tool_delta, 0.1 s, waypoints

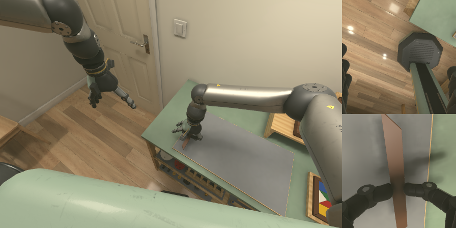R 100 676 332, -1 100 1, -84 -1 54, 11, tips 0 -16 129, 23 87 141, 0 13 131, -23 88 140. L -218 412 342, 0 100 0, 99 0 -17, 126, tips 0 76 145, 23 -74 147, 0 -74 147, -23 -74 147. Base. Camera 732, 0 82 58, 100 0 0

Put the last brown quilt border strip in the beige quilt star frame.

R492409497500500500489t500504498i500497501m500495498r500495503 L500501500500500500500 B500500500
